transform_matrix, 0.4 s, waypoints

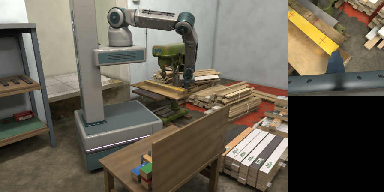R 560 12 370, 28 56 -78, 89 -46 -1, 0. Base. Camera -356 -1255 831, 39 86 -33, 91 -41 -1
matrix: 0.368 0.886 0.282 0.560 0.688 -0.463 0.559 0.012 0.626 -0.012 -0.780 0.370; gripper: 0.000
base: 0.000 0.000 0.000

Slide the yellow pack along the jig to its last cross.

matrix: 0.435 0.844 0.314 0.555 0.684 -0.536 0.494 0.030 0.586 0.000 -0.811 0.321
